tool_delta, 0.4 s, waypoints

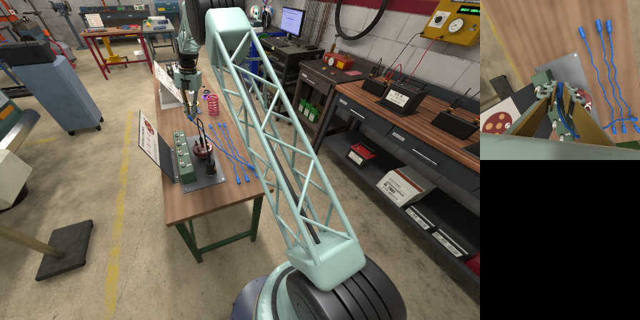R -290 566 919, -12 99 -6, 98 11 -15, 17. Camera 1585, 0 72 70, 100 0 0

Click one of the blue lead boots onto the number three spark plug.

R404459518492453506483
